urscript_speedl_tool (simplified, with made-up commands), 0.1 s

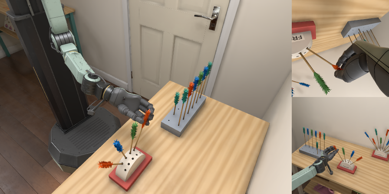R -5 554 478, 57 -13 -81, 73 54 42, 12, tips 19 40 149, 27 71 150, 5 72 150, -17 70 146. Base. Camera 1492, 0 68 74, 100 -1 0

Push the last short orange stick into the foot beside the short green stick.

speedl(in_tool([0.012, 0.000, 0.000, 0.00, 0.00, 0.00]), a=5)
rq_move(255)
set_thumb([0.000, 0.000, 0.000])
set_index([0.000, 0.000, 0.000])
set_middle([0.000, 0.000, 0.000])
set_ring([0.000, 0.000, 0.000])
set_base([0.000, 0.000, 0.00])
